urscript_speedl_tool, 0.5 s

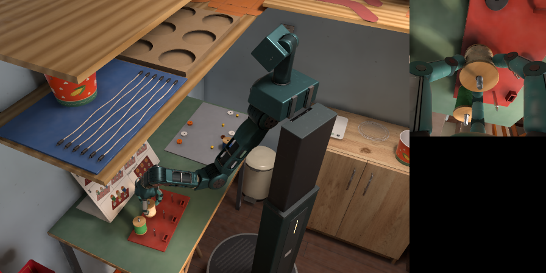R -233 1271 989, 0 100 0, 83 0 -56, 47, tips 0 -29 152, 28 16 152, -28 16 152. Base. Camera 2223, 1 66 75, 100 -1 0

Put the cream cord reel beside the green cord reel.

speedl(in_tool([0.000, 0.000, 0.001, 0.00, 0.00, 0.00]), a=5)
rq_move(163)
set_thumb([0.000, -0.040, 0.014])
set_index([0.045, 0.027, 0.018])
set_middle([-0.047, 0.027, 0.018])
set_base([0.000, 0.000, 0.000])
